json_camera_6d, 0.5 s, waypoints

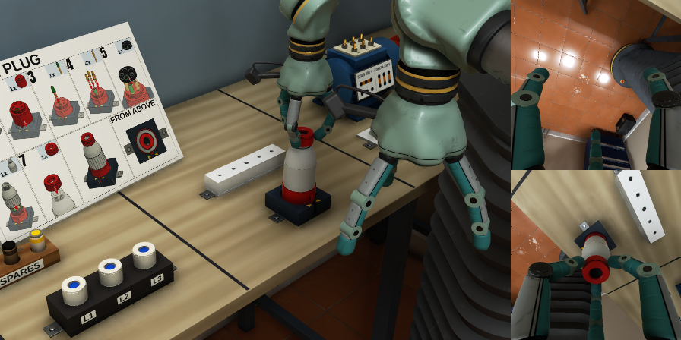R 83 -65 1185, -1 85 53, 41 -48 77, 41, tips 0 -28 146, 25 14 146, -24 14 146. L 162 51 725, -1 85 53, -7 -53 85, 142, tips 0 82 147, 71 -41 147, -71 -41 147. Camera 729, 2 -85 -53
{"right": {"position": [0.083, -0.065, 1.185], "rotation": [-0.912, -0.226, 0.342, 0.410, -0.481, 0.775], "gripper": 0.041, "thumb": [0.000, -0.028, 0.146], "index": [0.025, 0.014, 0.146], "middle": [-0.024, 0.014, 0.146]}, "left": {"position": [0.162, 0.051, 0.725], "rotation": [-0.997, 0.027, -0.069, -0.073, -0.529, 0.846], "gripper": 0.142, "thumb": [0.000, 0.082, 0.147], "index": [0.071, -0.041, 0.147], "middle": [-0.071, -0.041, 0.147]}}

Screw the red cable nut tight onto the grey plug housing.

{"right": {"position": [0.083, -0.065, 1.184], "rotation": [-0.576, 0.427, -0.697, -0.818, -0.317, 0.481], "gripper": 0.045, "thumb": [0.000, -0.031, 0.146], "index": [0.026, 0.014, 0.146], "middle": [-0.025, 0.014, 0.146]}, "left": {"position": [0.162, 0.051, 0.725], "rotation": [-0.997, 0.027, -0.070, -0.074, -0.529, 0.845], "gripper": 0.142, "thumb": [0.000, 0.082, 0.147], "index": [0.071, -0.041, 0.147], "middle": [-0.071, -0.041, 0.147]}}
